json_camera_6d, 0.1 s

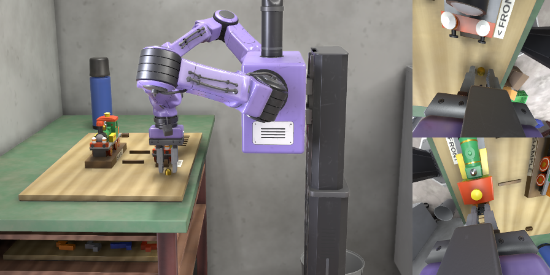R -124 -57 1917, 1 97 24, -100 -1 6, 17. L -111 88 1692, 2 97 24, 100 -1 -8, 29. Base. Camera 526, -2 -97 -24
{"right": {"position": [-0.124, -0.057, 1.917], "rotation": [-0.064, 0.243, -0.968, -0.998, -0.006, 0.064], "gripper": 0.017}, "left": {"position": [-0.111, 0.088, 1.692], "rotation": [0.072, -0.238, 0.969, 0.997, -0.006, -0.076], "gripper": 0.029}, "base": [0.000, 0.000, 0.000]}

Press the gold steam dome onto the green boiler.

{"right": {"position": [-0.123, -0.055, 1.919], "rotation": [-0.068, 0.243, -0.968, -0.998, -0.007, 0.069], "gripper": 0.000}, "left": {"position": [-0.111, 0.093, 1.694], "rotation": [0.072, -0.239, 0.968, 0.997, -0.005, -0.075], "gripper": 0.029}, "base": [0.000, 0.000, 0.000]}
